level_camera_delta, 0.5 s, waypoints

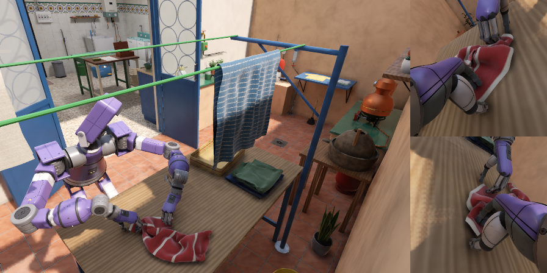R -327 981 783, 1 100 0, 97 -1 24, 39, tips 15 20 124, 21 74 125, 4 74 125, -12 75 122. L -152 980 854, 0 100 -1, 37 1 93, 40, tips 15 -19 124, 21 -74 125, 4 -74 125, -13 -75 121. Base. Camera 995, 2 50 87, 100 -4 0

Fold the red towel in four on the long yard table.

R500504500500500501465t502515497i500491498m500494499r500494500 L500504501501500500494t501497500i500504500m500503500r500503500 B500500500
